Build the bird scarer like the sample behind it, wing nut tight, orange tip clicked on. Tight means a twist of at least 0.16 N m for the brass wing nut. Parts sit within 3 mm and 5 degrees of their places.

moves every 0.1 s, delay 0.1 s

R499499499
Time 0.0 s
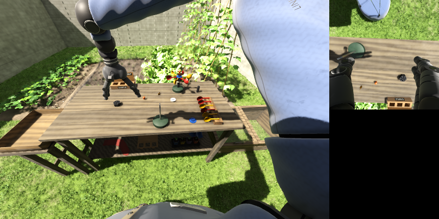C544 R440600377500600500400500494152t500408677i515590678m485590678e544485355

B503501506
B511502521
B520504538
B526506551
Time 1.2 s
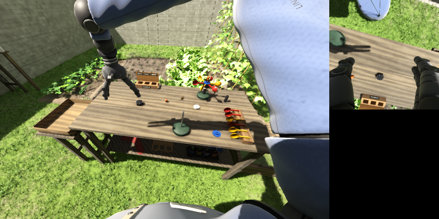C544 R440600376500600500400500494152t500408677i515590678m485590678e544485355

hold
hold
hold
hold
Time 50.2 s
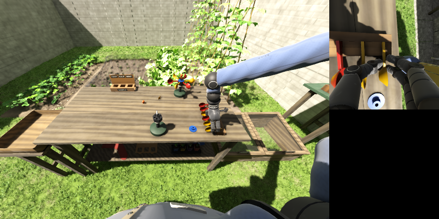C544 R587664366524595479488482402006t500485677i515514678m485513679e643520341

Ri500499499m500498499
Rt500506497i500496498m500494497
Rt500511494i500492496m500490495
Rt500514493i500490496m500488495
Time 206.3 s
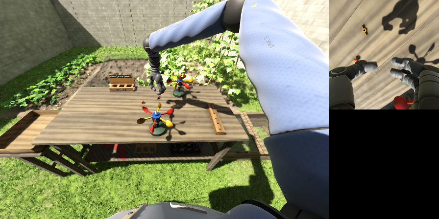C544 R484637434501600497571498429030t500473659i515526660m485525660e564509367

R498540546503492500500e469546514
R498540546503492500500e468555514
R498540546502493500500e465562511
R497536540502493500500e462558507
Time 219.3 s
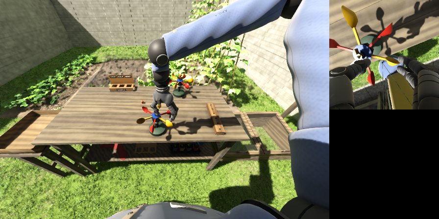C544 R499626361506600498592493461071t500454676i515546678m485547678e594498358

R478499515500488500500
R486499524500488500500t500497501
R496499529500488500500
R508498528500488500500t500497501
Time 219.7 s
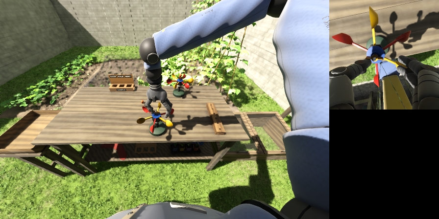C544 R492626369507600498597493479071t500453677i515546678m485547678e586497360

R518499522501488500500t500498500
R523499511501488500500
R524499500501488500500e521495492
R520499490501488500500t500502499
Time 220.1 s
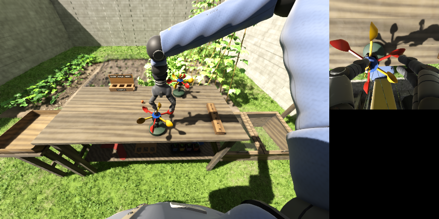C544 R500626377507600499600493497075t500449677i515546678m485547678e591497358

R512498482500488500500t500504499
R500498478500488499500
R488499480500488499500t500503500
R477499488500488499500
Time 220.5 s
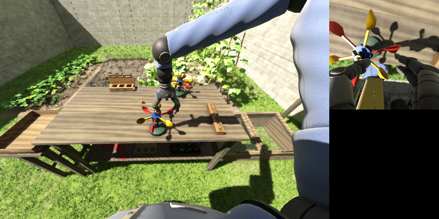C544 R503626370507600501599493515071t500453676i515546678m485547678e595494355

R472499497500487500500
R473499509500487500500t500497500
R479500520500488500500e480500505
R488499527500488500500t500496501
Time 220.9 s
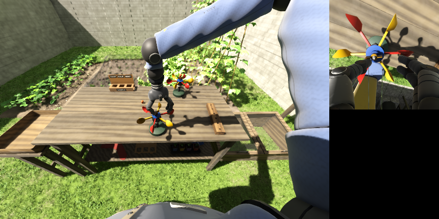C544 R493626372507600502594493533069t500455676i515546678m485547678e586494358

R498498529500488500500t500497501
R510498524500488500500t500498500
R519499517501489500500
R522499506501489500500t500502500
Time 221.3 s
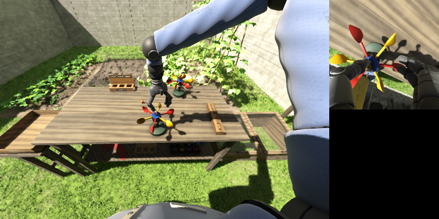C544 R494627383506600502586493550075t500449677i515546678m485547678e584493358

R520499495501488500500
R513499484501488500500t500504500
R504498478500488500500t500504500e507495495
R491499477500489500500
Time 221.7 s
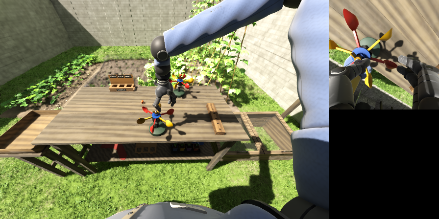C544 R501627380505600505576493564072t500452677i515546678m485547678e592492355

R481499480500491500500
R474499489500494499500t500498500
R473499499
R476499510t500496500
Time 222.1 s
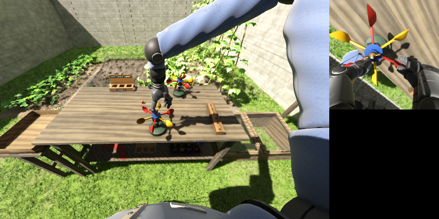C544 R493627374505600505568493573069t500455677i515546678m485547678e586490356

R483499518
R492499519
R499499514500501501500
R498498504t500500499e502501500
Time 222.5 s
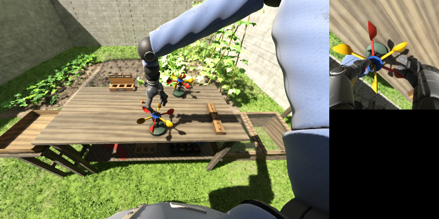C544 R488627381505600505568493573074t500450677i515546678m485547678e580491358

R494498493499500502500t500501499e501501500
R492500476497500503500
R494501464496500504500t500501500
R498501473
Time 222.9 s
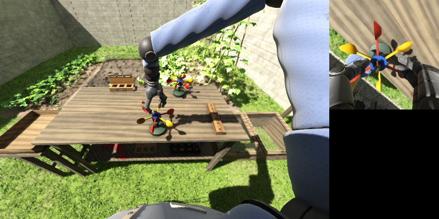C544 R486627375502600502569498573073t500451676i515546678m485547678e581492358

R500499490499500501500t500501501
hold
hold
R499500499t500504494i500496494m500496494
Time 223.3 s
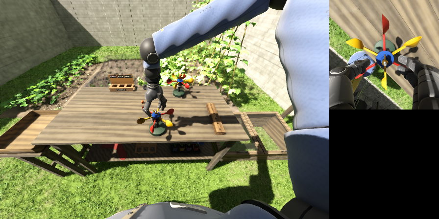C544 R486627371500600500569500573072t500452677i515546678m485547678e583493358

R499501498t500505493i500495493m500495493
R499502498t500505493i500496493m500496493
R499503499t500504492i500496492m500496492
R499504499t500504493i500496493m500496493
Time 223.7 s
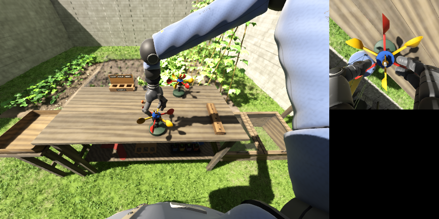C544 R486628371500600500569500573061t500458669i515541671m485541671e583494358

R499505499i500496493m500496493
R499506499t500502497i500496493m500496493
R499506499t500501498i500496496m500496496
R499505499t500502497i500496498m500496498
